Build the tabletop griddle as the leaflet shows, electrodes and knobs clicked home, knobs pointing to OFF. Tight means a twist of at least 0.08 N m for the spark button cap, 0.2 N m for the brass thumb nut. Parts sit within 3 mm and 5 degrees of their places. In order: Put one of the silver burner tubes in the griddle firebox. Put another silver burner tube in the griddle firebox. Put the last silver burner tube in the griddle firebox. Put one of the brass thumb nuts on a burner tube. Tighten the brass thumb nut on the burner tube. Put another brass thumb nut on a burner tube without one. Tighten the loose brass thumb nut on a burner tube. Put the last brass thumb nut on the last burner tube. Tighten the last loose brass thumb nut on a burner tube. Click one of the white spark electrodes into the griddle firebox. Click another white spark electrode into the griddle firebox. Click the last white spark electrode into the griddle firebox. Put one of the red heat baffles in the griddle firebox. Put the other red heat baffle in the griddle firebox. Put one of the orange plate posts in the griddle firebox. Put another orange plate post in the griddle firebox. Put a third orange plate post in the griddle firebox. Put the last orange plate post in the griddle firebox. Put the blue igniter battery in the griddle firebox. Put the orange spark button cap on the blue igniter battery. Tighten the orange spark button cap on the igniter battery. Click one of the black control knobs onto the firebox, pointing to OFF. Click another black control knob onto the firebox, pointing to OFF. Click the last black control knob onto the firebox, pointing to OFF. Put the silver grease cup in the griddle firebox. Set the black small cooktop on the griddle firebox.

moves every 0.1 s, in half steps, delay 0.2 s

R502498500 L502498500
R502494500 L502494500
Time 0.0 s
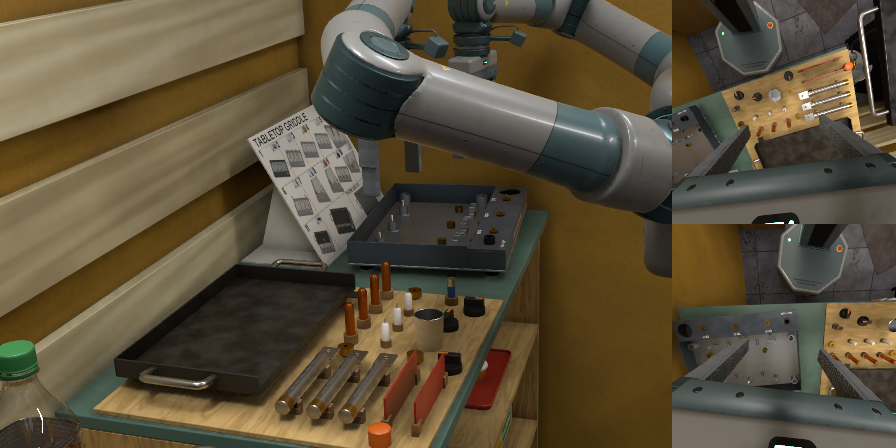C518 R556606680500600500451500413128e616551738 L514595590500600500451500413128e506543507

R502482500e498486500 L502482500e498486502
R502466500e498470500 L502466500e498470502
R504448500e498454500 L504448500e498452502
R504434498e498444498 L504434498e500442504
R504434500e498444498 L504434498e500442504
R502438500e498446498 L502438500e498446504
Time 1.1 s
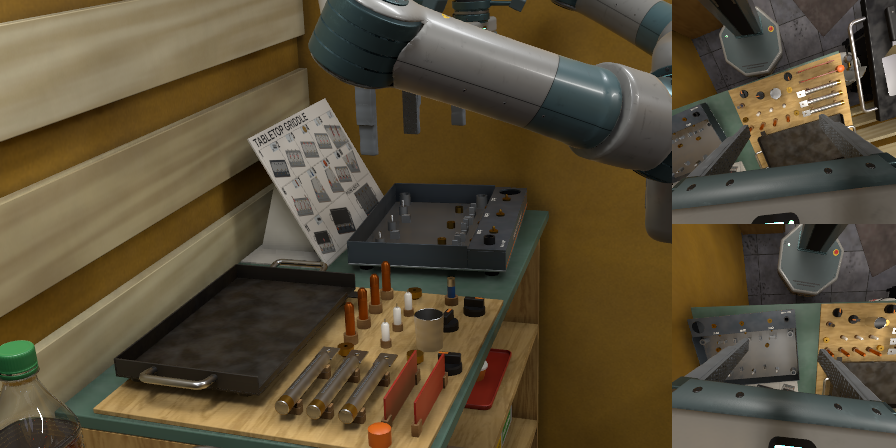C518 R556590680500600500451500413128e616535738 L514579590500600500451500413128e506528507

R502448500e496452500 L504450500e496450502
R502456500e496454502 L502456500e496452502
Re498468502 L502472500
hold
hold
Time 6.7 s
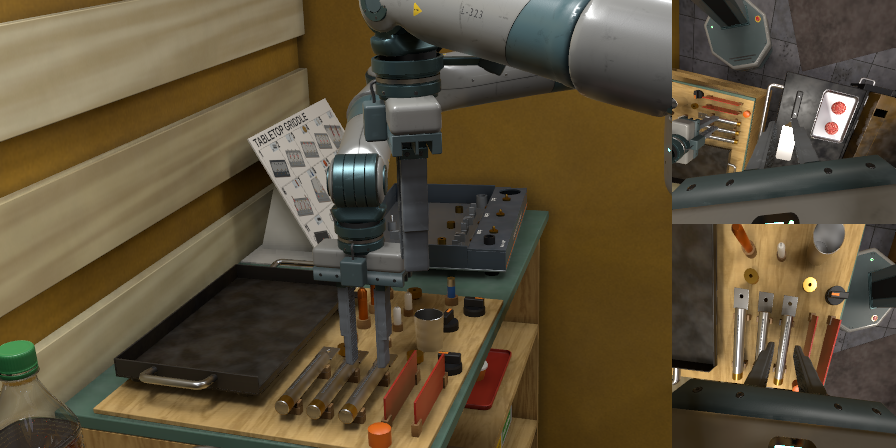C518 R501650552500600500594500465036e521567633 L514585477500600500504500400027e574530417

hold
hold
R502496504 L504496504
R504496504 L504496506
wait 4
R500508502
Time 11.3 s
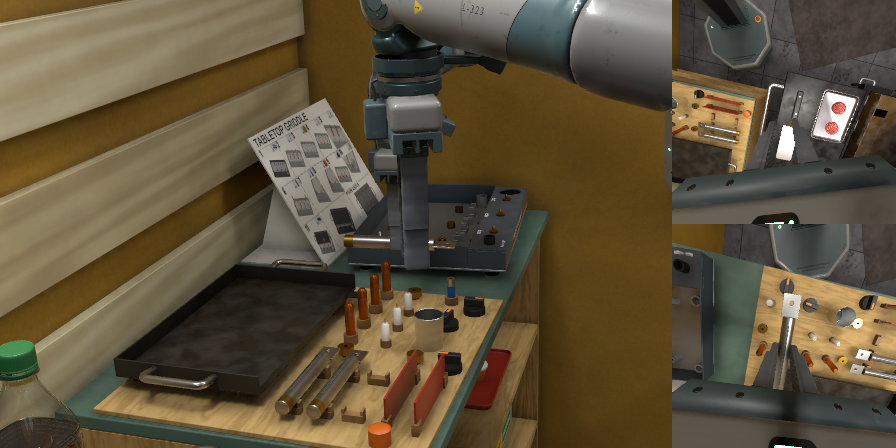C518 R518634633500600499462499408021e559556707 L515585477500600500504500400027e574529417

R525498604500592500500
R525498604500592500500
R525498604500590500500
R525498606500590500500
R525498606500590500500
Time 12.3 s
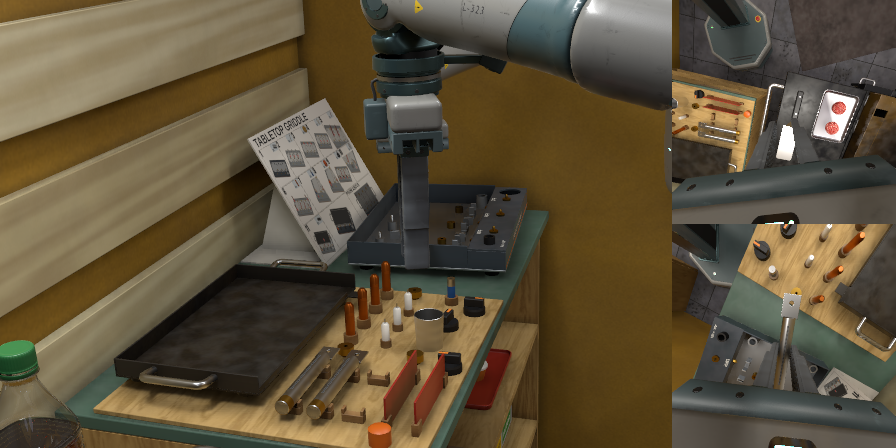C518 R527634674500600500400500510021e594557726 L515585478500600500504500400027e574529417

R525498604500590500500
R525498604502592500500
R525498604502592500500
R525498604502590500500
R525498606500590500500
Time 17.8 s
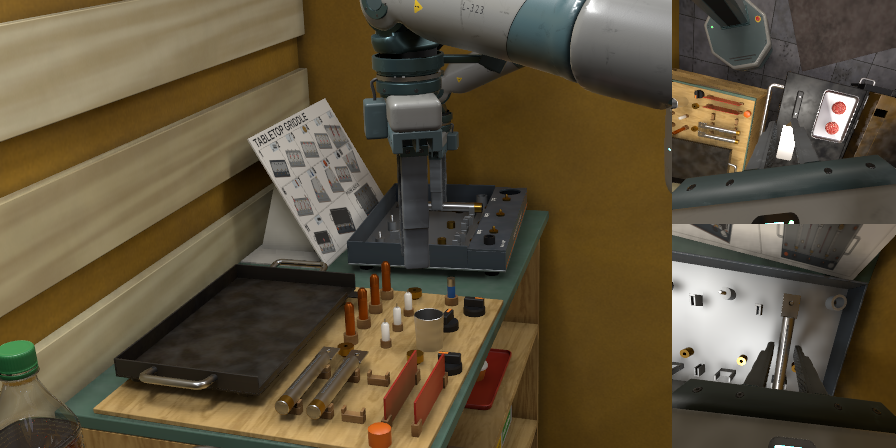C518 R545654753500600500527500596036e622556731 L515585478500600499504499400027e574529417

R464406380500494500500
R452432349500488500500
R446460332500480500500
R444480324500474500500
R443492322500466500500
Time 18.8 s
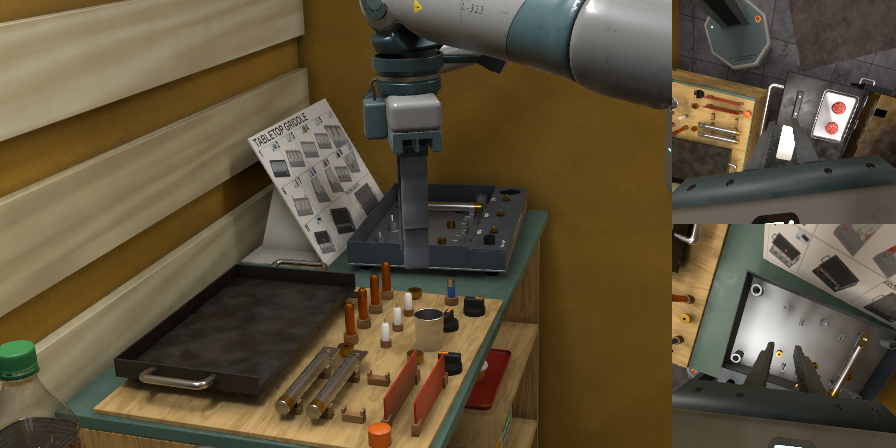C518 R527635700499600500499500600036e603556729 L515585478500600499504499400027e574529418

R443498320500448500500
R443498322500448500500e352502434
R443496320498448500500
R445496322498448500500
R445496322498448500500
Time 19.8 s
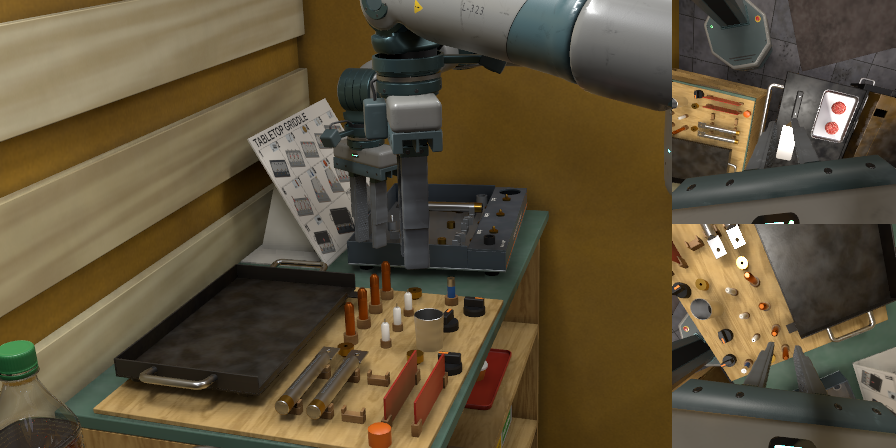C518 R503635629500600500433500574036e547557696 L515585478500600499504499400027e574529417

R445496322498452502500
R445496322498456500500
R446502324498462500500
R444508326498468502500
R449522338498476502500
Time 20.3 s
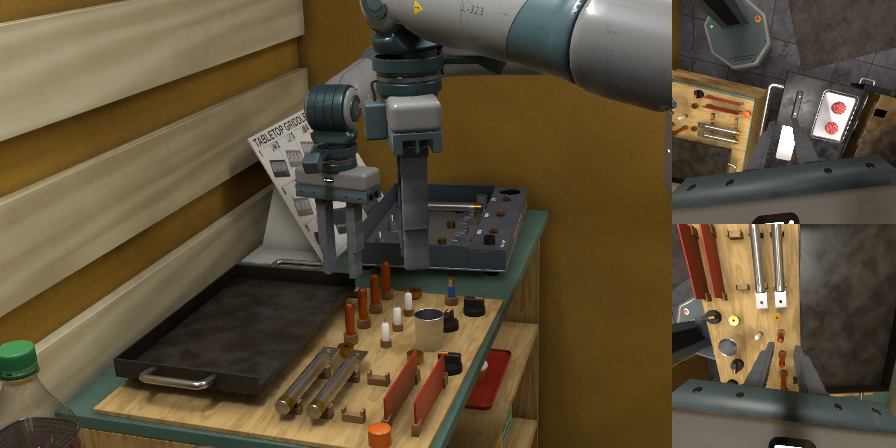C518 R491635593501600500412500548036e528558665 L515585477500600500504500400027e574529417

R454536355498484502500
R465552386
R474562422
R484562455
R492550481498500504500
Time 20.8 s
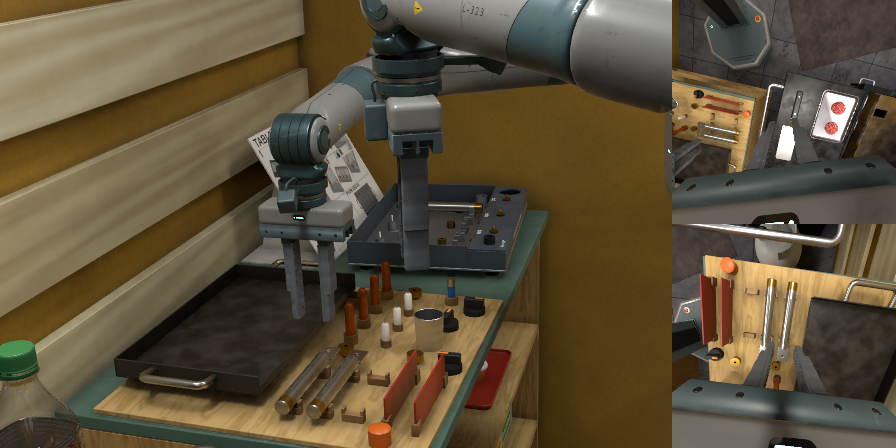C518 R481641564501600500406501535036e521564636 L515585477500600500504500400027e574529417

R498534494
hold
R500506502
hold
R502500502500500500500
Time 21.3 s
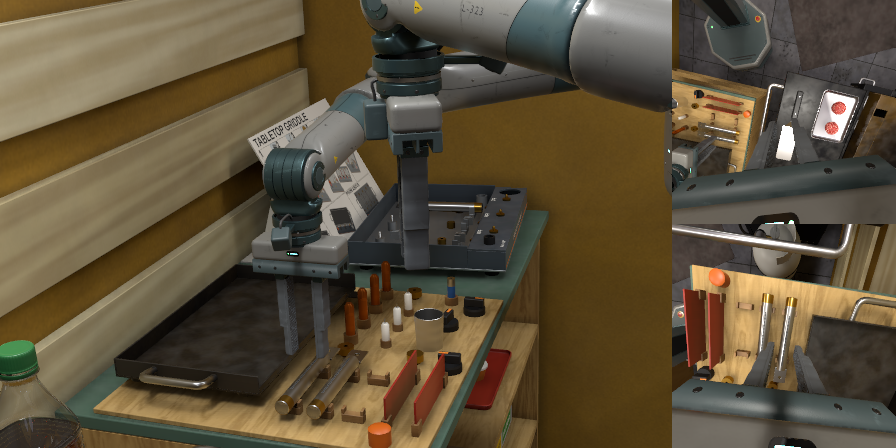C518 R479649559500600500406500534036e521568633 L515585477500600500504500400027e574529417

hold
hold
R502510506
R502522506
R503542508
R502552506
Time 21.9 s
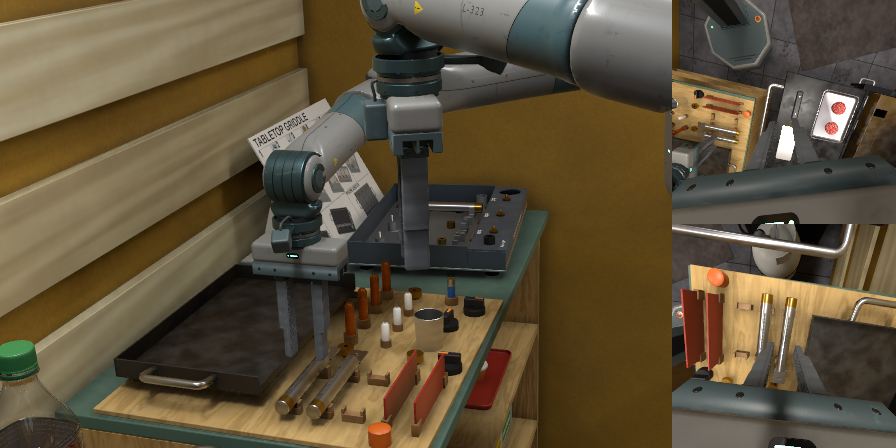C518 R479651559500600500406500534036e521569633 L515585477500600500504500400027e574529417

R502548504
R502536502
R502520502
hold
R502502502
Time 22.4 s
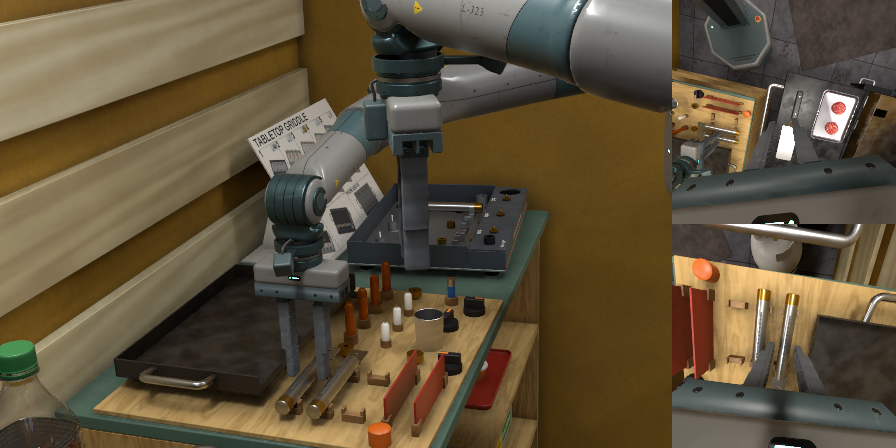C518 R479659560500600500406500534036e522574632 L515585477500600500504500400027e574529417

hold
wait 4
R502498504
R502498506
hold
hold
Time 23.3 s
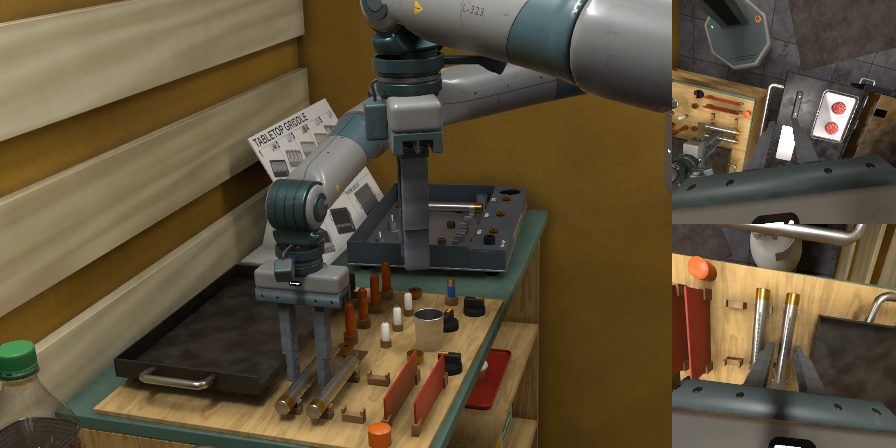C518 R479660560500600500406500534036e522574632 L515585477500600500504500400027e574529417

hold
hold
R502498502500500500464
hold
hold
hold
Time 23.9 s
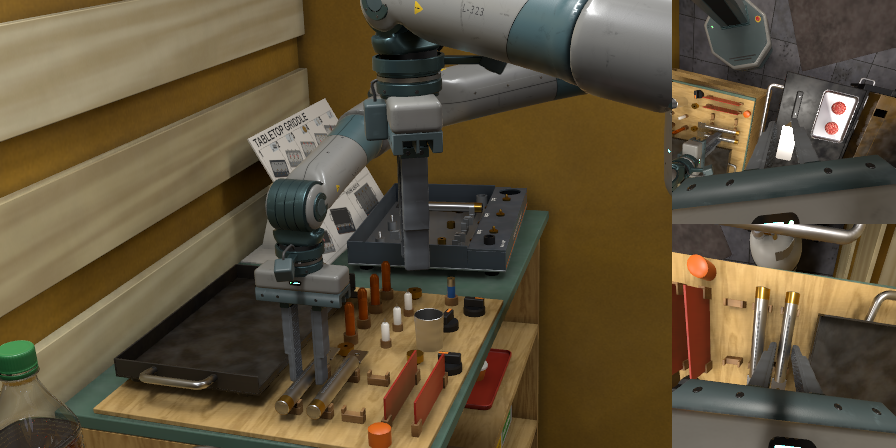C518 R479660561500600500406500534021e522574632 L515585477500600500504500400027e574529417

R502492502
R502478502
R502452504
R504418506
R510392527
R523380560500498500500e502428572
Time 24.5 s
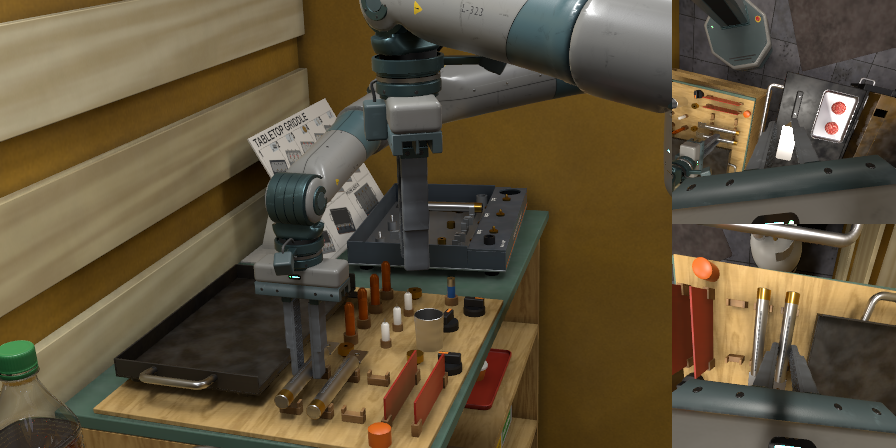C518 R479655561500600500406500534021e521571633 L515585477500600500504500400027e574529417

R536392603500490500500e511434607
R549418634500482498500e525444638
R557448658500470498500
R562472668500458498500
R562486672502444498500
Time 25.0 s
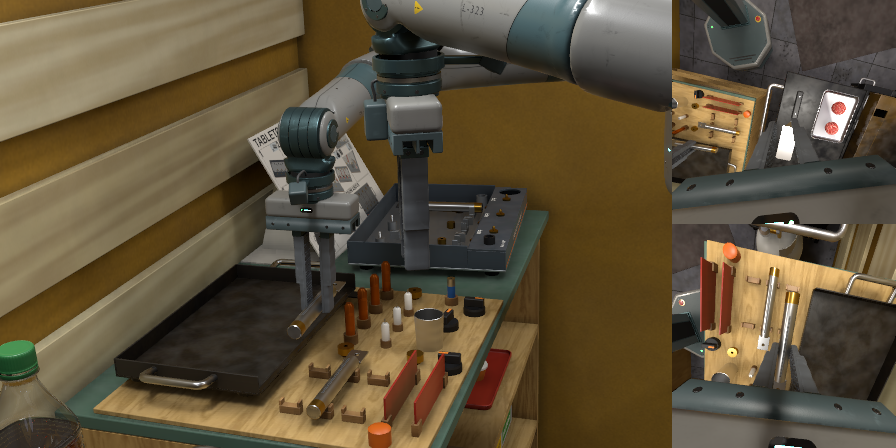C518 R486636579499600500404499527021e525558655 L515585477500600500504500400027e574529417

R564494671502436498500
R564498671502428498500
R564500673502426498500
R564500673502424498500e603494636
R564500673502424498500e611492627
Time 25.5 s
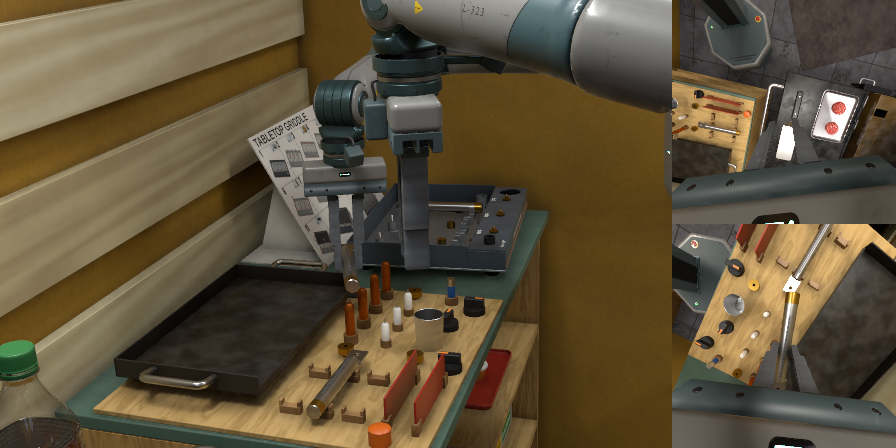C518 R497634612499600500401499484021e540557686 L515585477500600500504500400027e574529417

R564500673502424498500e618492619
R564500671500426498500e628492614
R564500671500426498500
R562498670500426500500
R564498669502426500500
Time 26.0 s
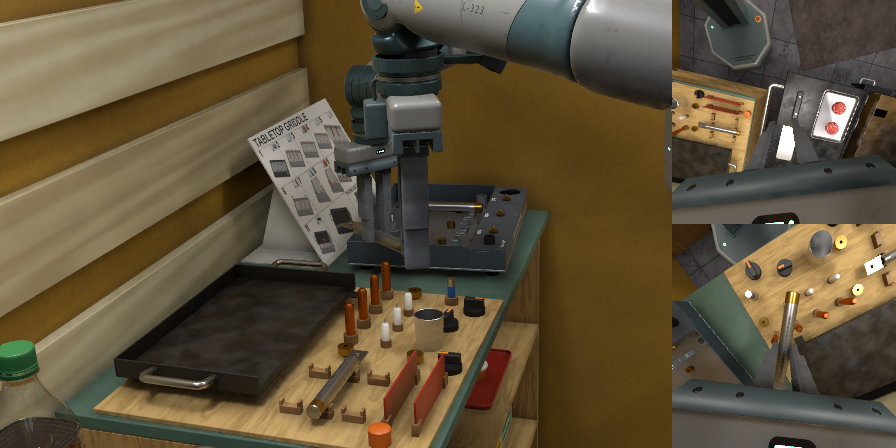C518 R510635647500600499422499437021e565555711 L515585478500600500504500400027e574529417

R564498669502428500500
R564506667502434500500
R562516666502444500500
R557534654502458500500
R549552634502470500500
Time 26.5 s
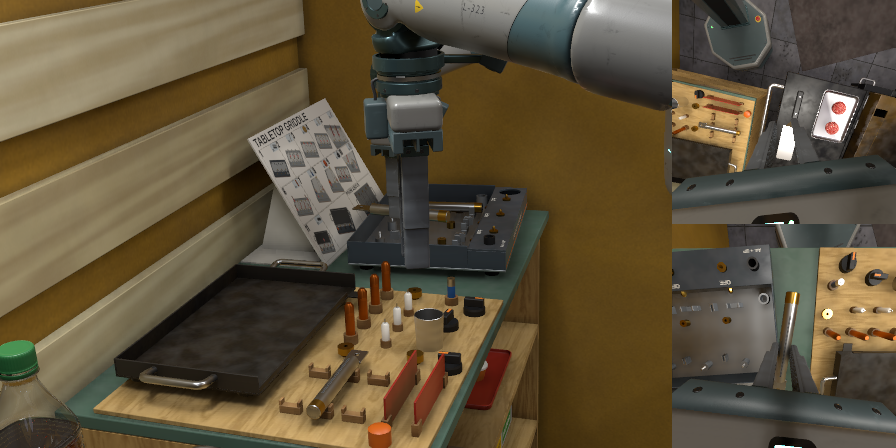C518 R521635677500600499456499410021e588556724 L515585478500600500504500400027e574529417

R538568603502482500500
R526574568502490500500
R515568539
R509552515
R506532504
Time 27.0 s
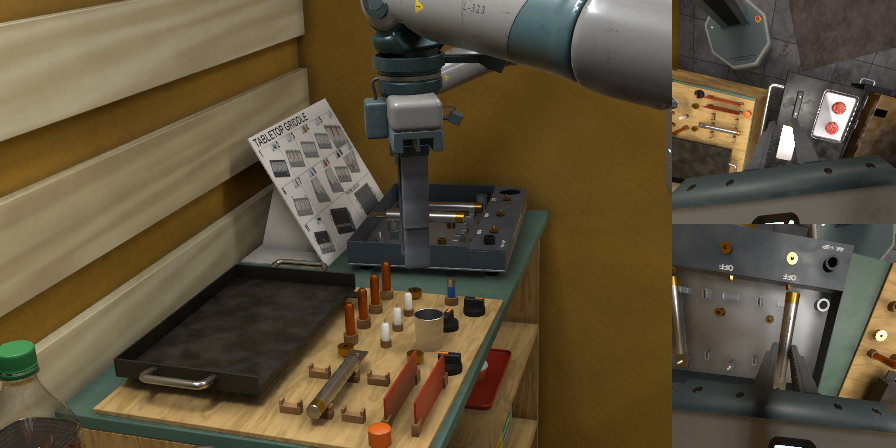C518 R529648700500600500473500404021e606558729 L515585478500600500504500400027e574529418

R504514500
hold
hold
hold
hold
R502498498
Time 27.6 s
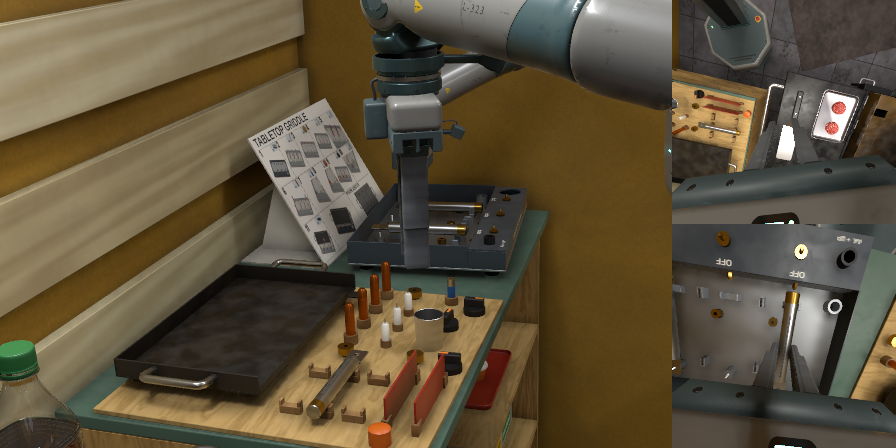C518 R529653701500600500473500404021e606559729 L515585478500600500504500400027e574529418

R500498496
hold
hold
R502496498
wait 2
R504498498
R506504496e494494500
R508508495
R506510496
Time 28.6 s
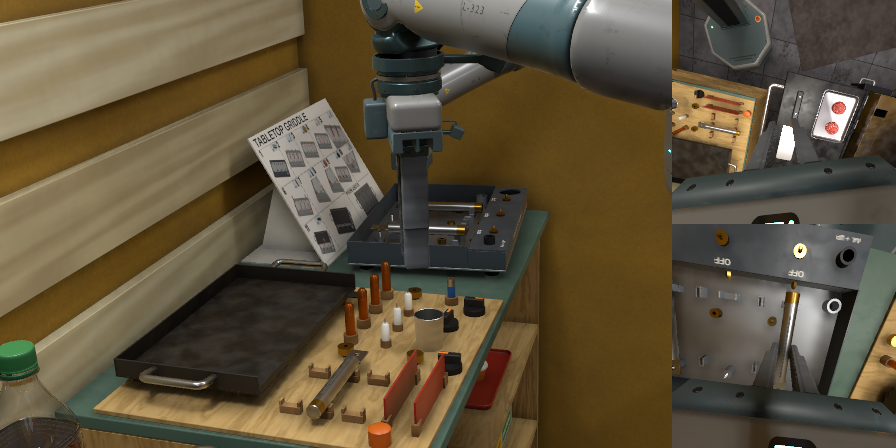C518 R529653701500600500473500404021e605559729 L515585478500600500504500400027e574529418

R504510498
R502510498
R502510500
R502512500
R502512500
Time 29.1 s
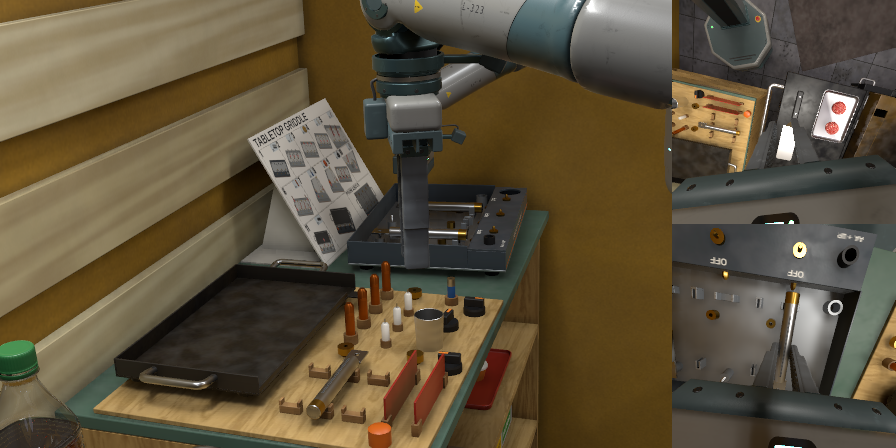C518 R530656700500600500473500404021e605558729 L515585478500600500504500400027e574529417

R502510498
R502508498
hold
hold
R502496498
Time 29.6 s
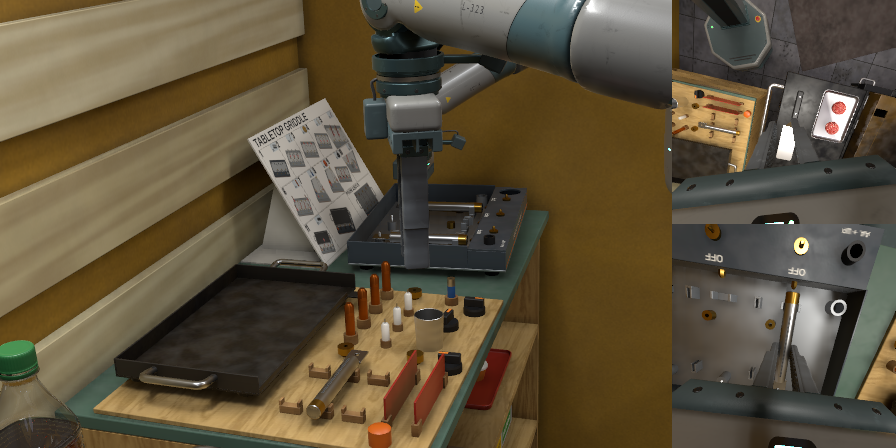C518 R530658700500600500473500404021e604559729 L515585478500600500504500400027e574529417

hold
hold
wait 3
R502498498500500500515
hold
hold
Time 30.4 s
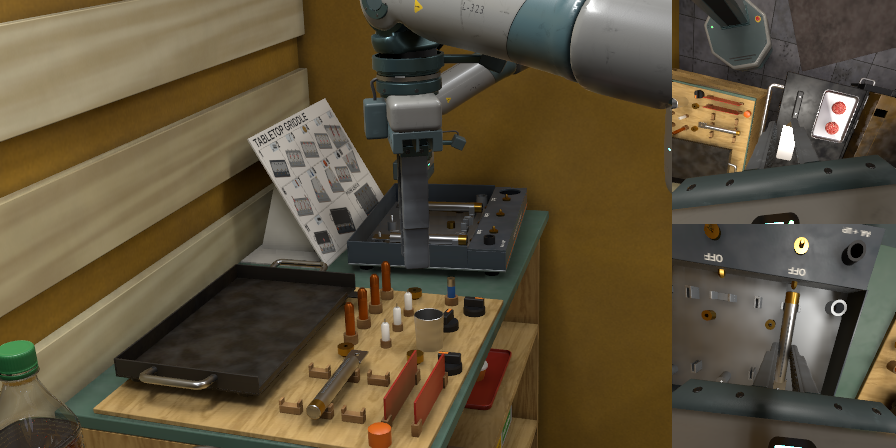C518 R530658700500600500473500404032e604559729 L515585478500600499504499400027e574529417

R502498500
R502492500
R502480500
R502458498
R499428492
R496406470
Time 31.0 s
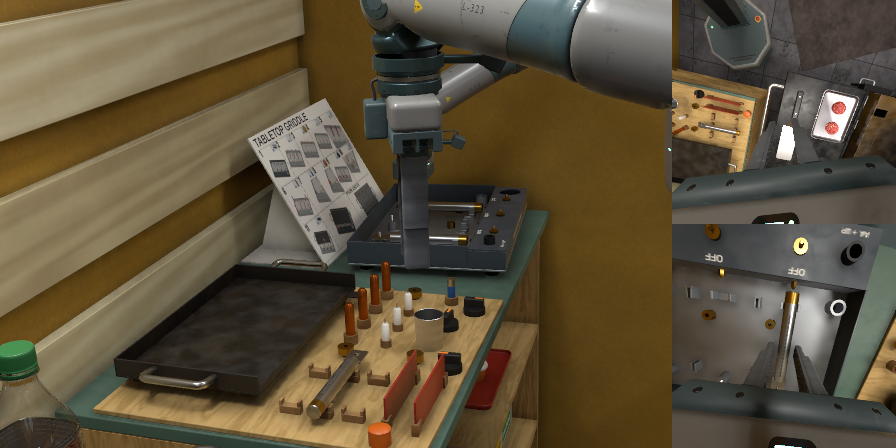C518 R530657700500600500473500404036e604558729 L515585478500600500504500400027e574529417

R487396433500504500500
R475404394500510500500
R465428360500518500500
R459454341500530498500e381494464
R458476331500544498500e364494451
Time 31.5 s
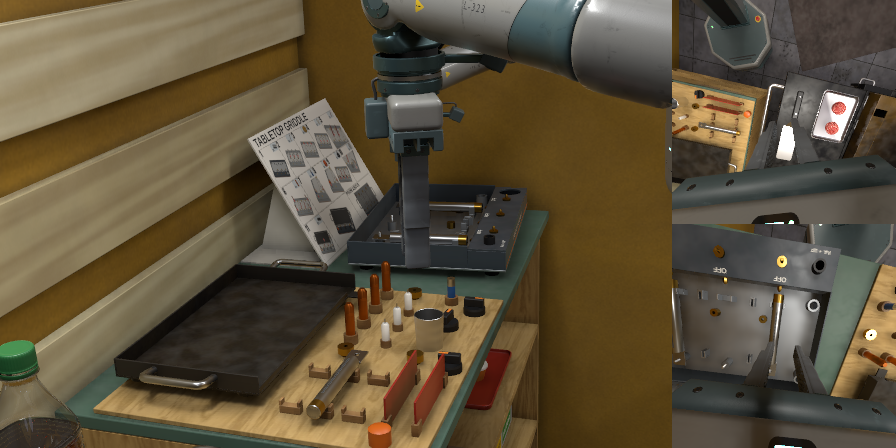C518 R527639690499600500470500405036e600556728 L515584478500600499504499400027e574529418

R456488329500556500500
R458494327500564500500
R458496327498570500500
R458496325498574500500
R458498327498576502500e361504395
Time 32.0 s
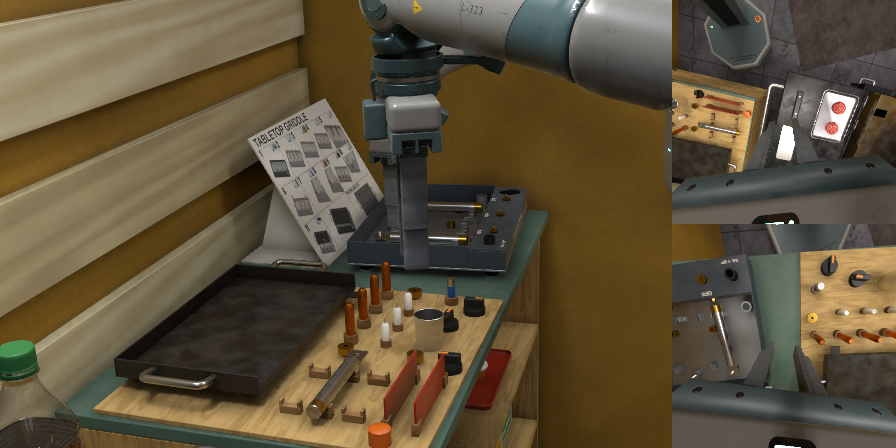C518 R518635660500600501444501417036e578556719 L515585478500600499504499400027e574529418

R456498325498576502500
R456498327498574502500
R456498327498574502500
R458498327498574500500
R458498327498576500500
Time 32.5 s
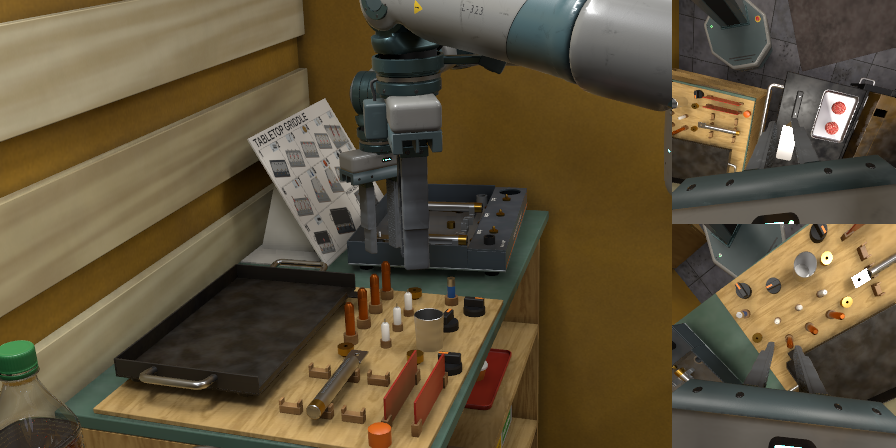C518 R509635626500600501411500455036e550557699 L515585477500600499504499400027e574529417

R458498327498574500500e409508343
R458498327498572502500
R458502327500564502500
R458510331500556502500
R461524343498542502500
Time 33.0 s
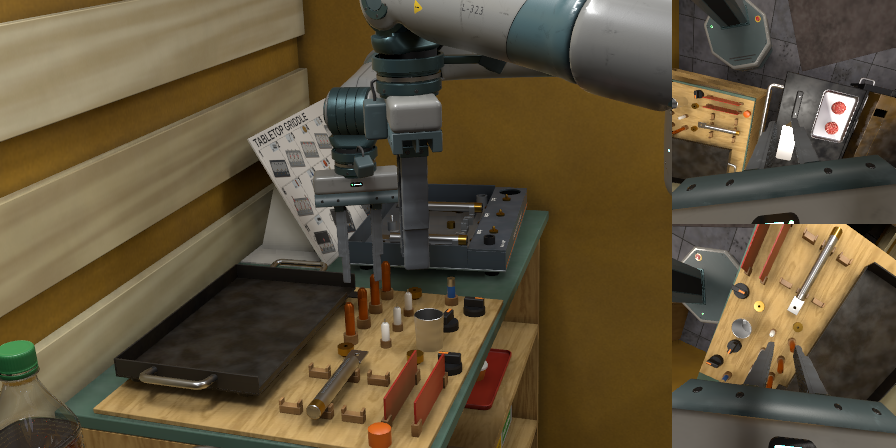C518 R499635588501600500400501509036e527559663 L515585477500600500504500400027e574529417

R467540362498530502500
R473554394498518502500
R482562429
R489560461
R495550484
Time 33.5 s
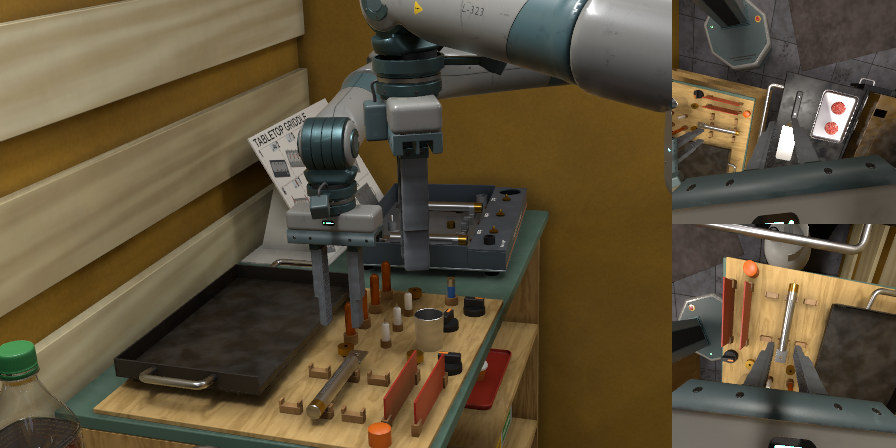C518 R491642559501600501406501534036e521565636 L515585477500600500504500400027e574529417

R498532494
R500518500
hold
hold
hold
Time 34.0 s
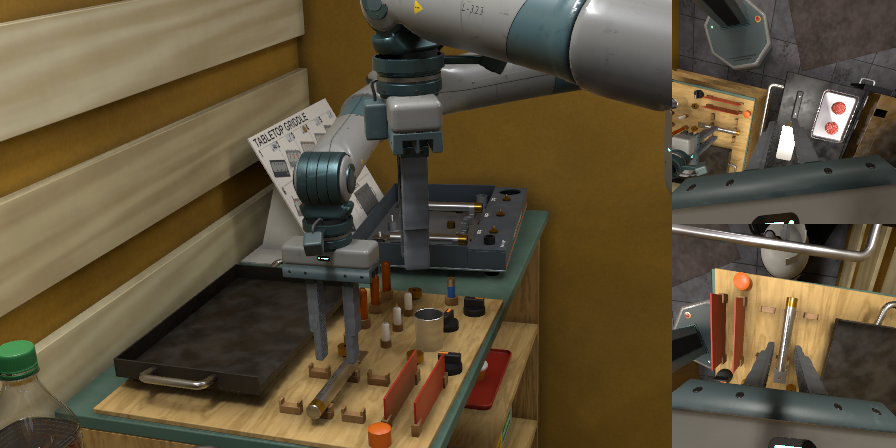C518 R490650555501600500406500534036e521569633 L515585477500600500504500400027e574529417

hold
hold
hold
R502498506
R505498508
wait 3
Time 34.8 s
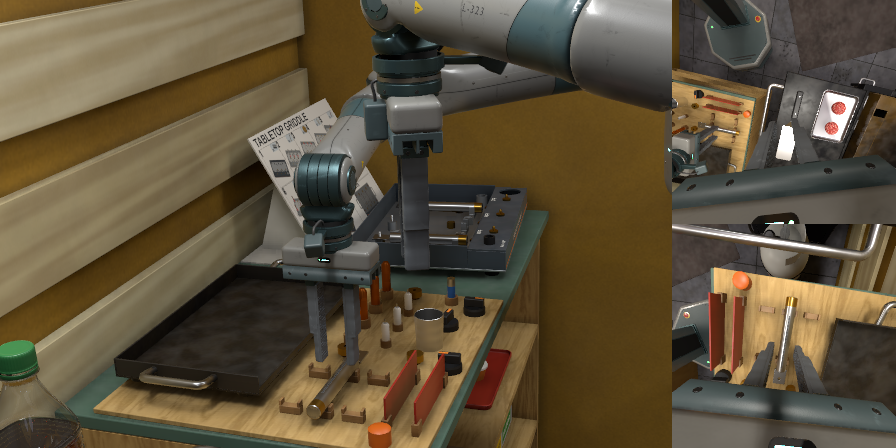C518 R490650556500600500406500534036e521569634 L515585477500600500504500400027e574529417

hold
R500508502
R500520502
R500538502
R500548502
R500546502
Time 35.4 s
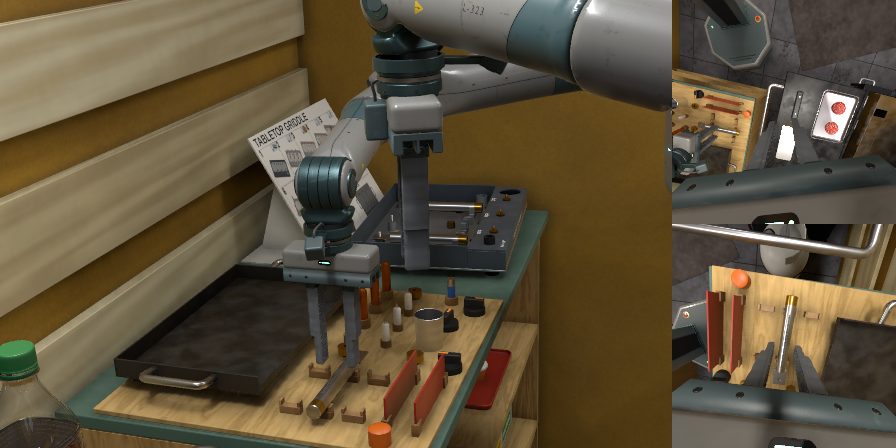C518 R490653556500600500406500534036e522571634 L515585477500600500504500400027e574529417

R500536502
hold
hold
R502502502
hold
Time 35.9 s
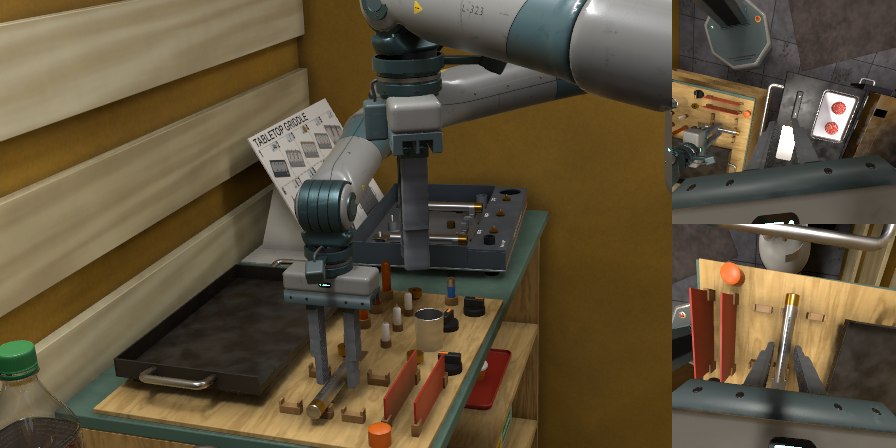C518 R490660556501600500406500534036e522575633 L515585477500600500504500400027e574529417

hold
hold
R502498502500502502464
hold
hold
hold
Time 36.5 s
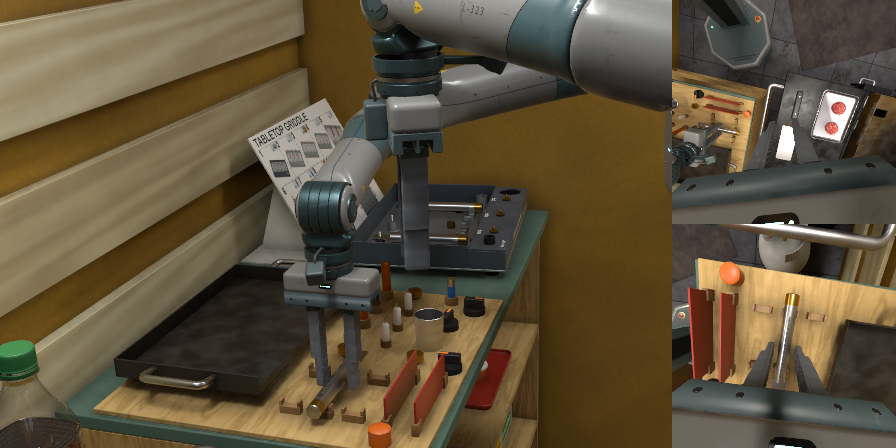C518 R490660556500600500406500535021e522575633 L515585477500600500504500400027e574529417

R502490502
R502478502
R502450504
R504418506
R508392527500498500500
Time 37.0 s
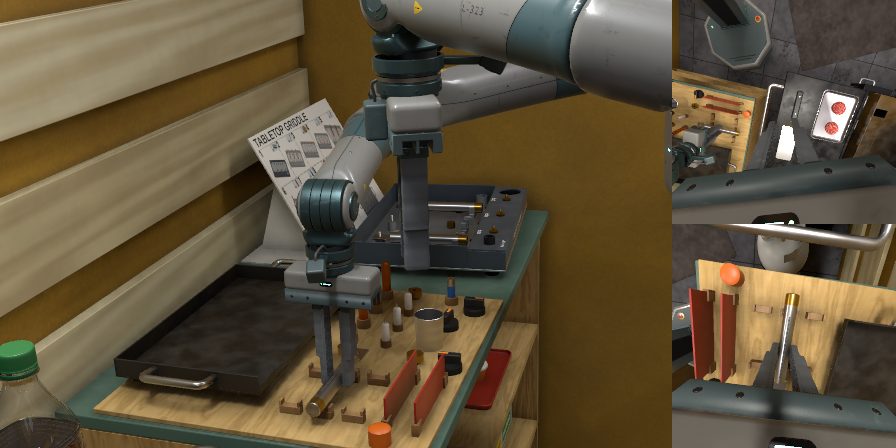C518 R490658556500600500406499535021e522574633 L515585477500600500504500400027e574529417

R519378563
R530392604500494498500
R539418637500488498500
R545448661500478498500e538466651
R548472671500470498500e551474656
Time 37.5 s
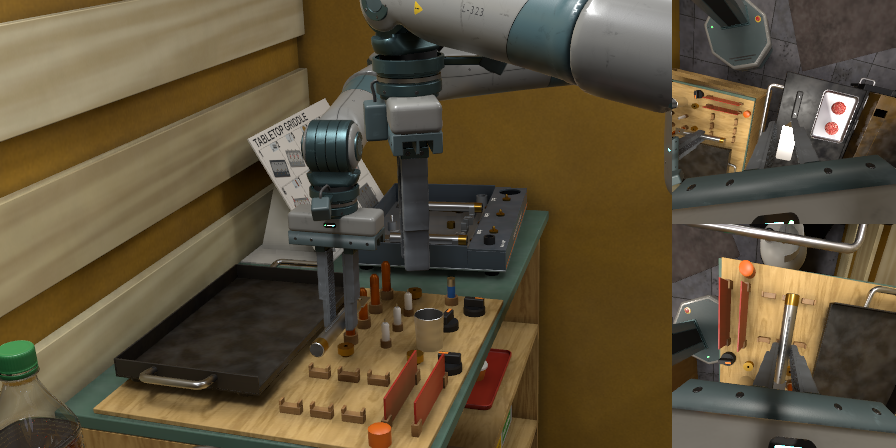C518 R493638569499600500405499532021e523562649 L515585477500600500504500400027e574529417

R550486675500460498500
R552496676502450498500
R552498676502444498500
R553500678502440498500
R551500678502438498500
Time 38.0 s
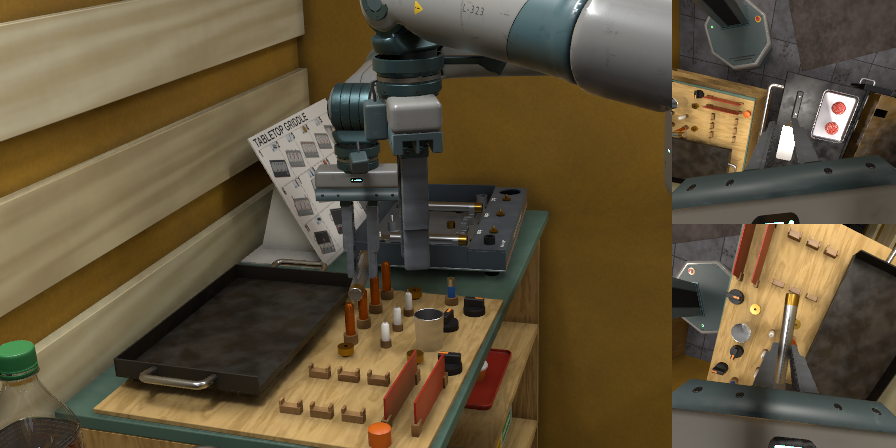C518 R503634602499600500400499505021e536558681 L515585477500600500504500400027e574529417

R550500677502436498500e615488633
R550500677502436498500
R550498675502436500500
R552498674502438500500
R552498674500438500500
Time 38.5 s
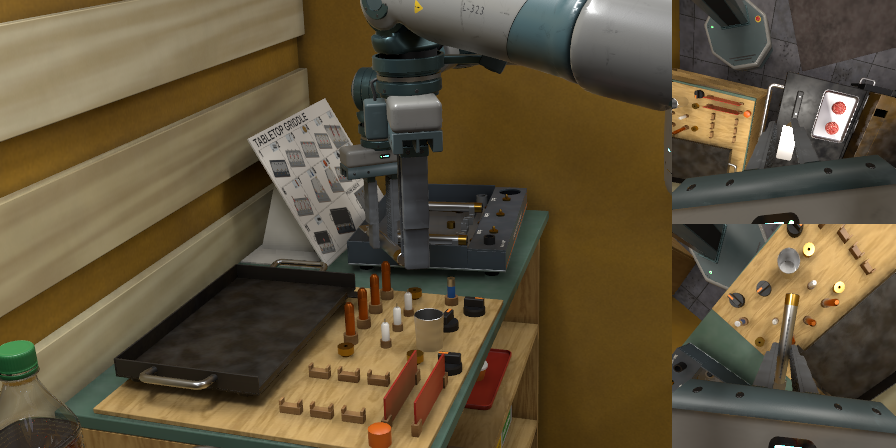C518 R512634637500600500407500462021e560556707 L515585478500600500504500400027e574529417

R550498675500438498500
R550498675502436498500
R550498673502436500500
R550498673502436500500
R550498673502440500500
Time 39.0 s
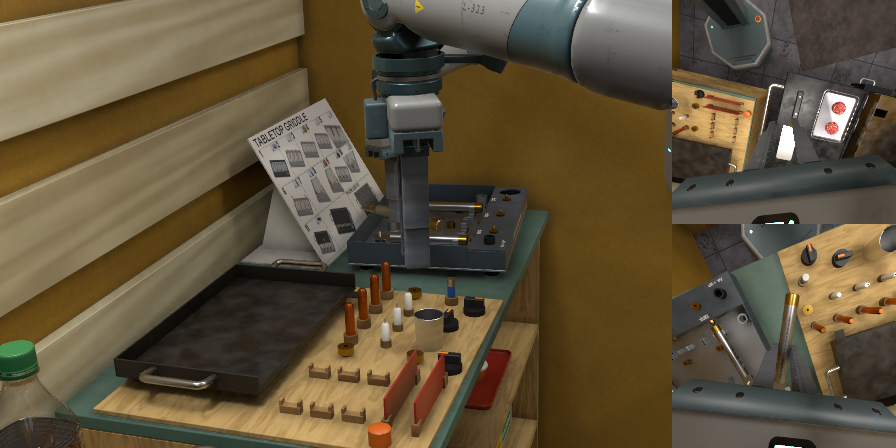C518 R522634672500600499432500427021e589556724 L515585478500600500504500400027e574529417

R550498673502444500500
R552504670502450500500
R552514668502458500500
R547532657502468500500
R539552637502478500500
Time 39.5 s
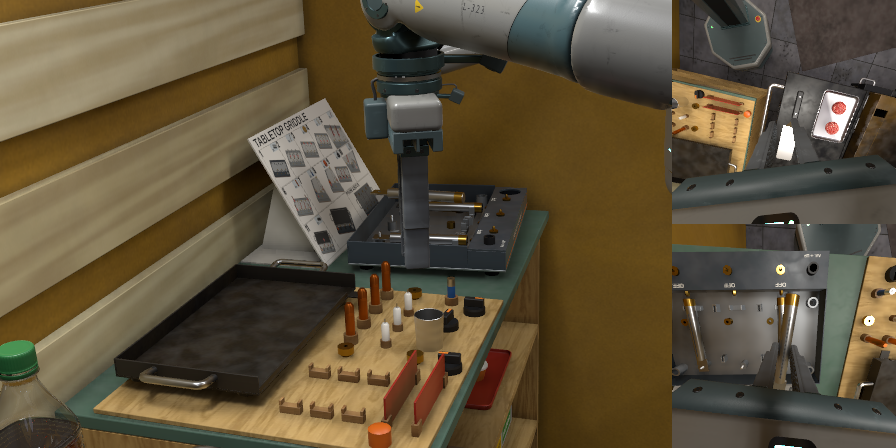C518 R532635706500600499463499407021e613556730 L515585478500600500504500400027e574529417

R530568604
R522574568
R513568537
R507552515502498502500
R504532504
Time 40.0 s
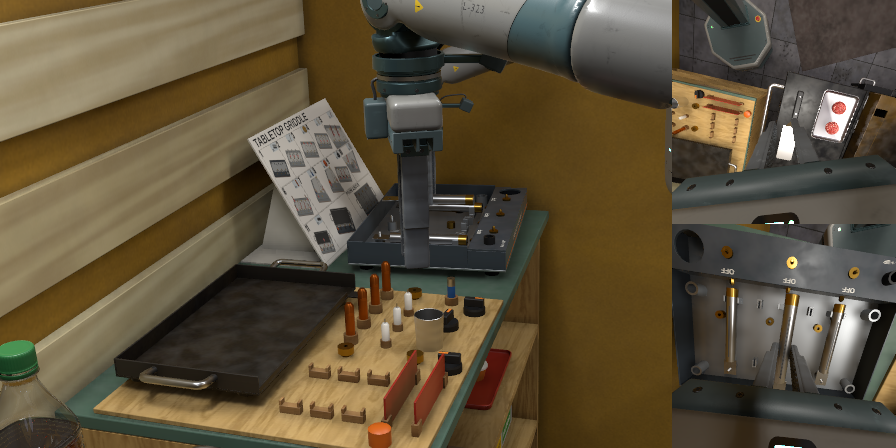C518 R537647726500600499472500404021e619556731 L515585478500600500504500400027e574529418

R502514500
hold
hold
R502498498
hold
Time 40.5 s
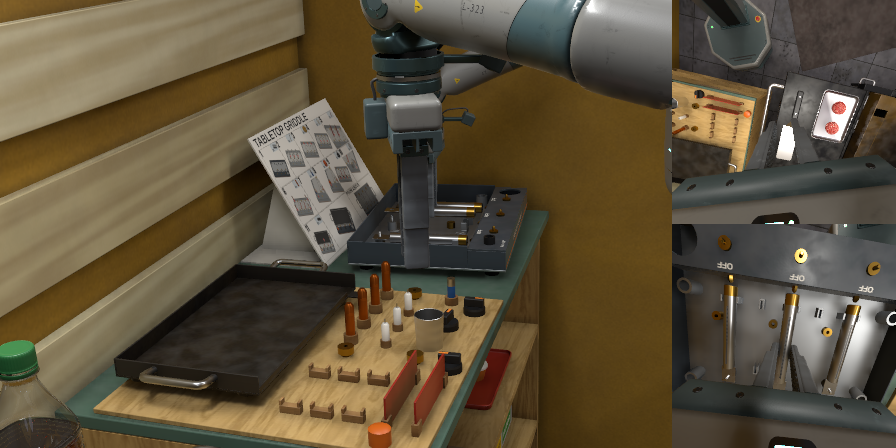C518 R538653727500600500473500404021e618556731 L515585478500600499504499400027e574529418

hold
hold
R502496496
R502496494
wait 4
R502500498
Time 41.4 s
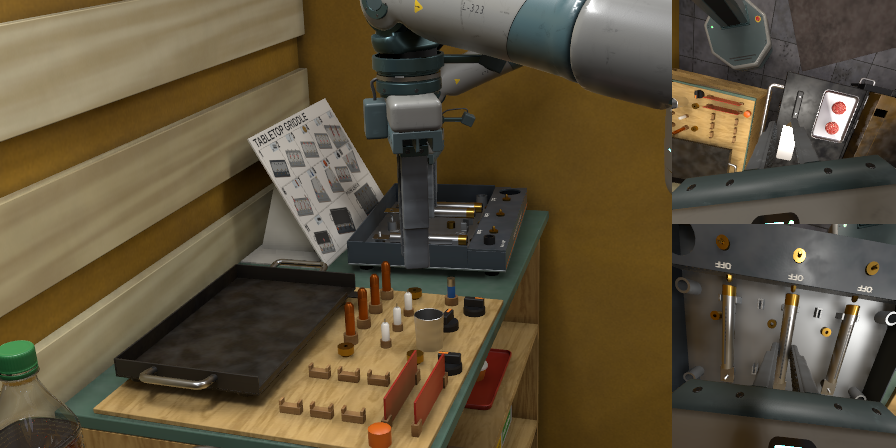C518 R538653727500600500473500404021e618556731 L515585478500600499504499400027e574529418

R502504498
R502508498
R502510498
R502510498
R502510498
R502510498
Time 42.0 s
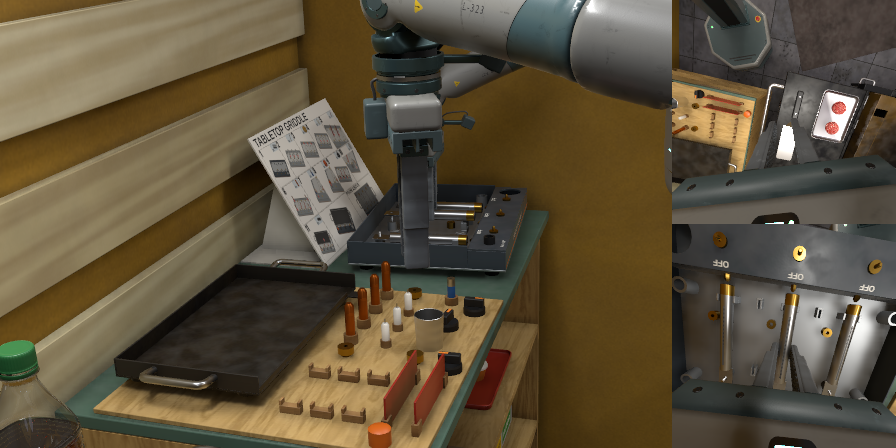C518 R538655727500600500473500404021e617557731 L515585478500600499504499400027e574529418

R502512498
R502512498
R504510498
R504508498
hold
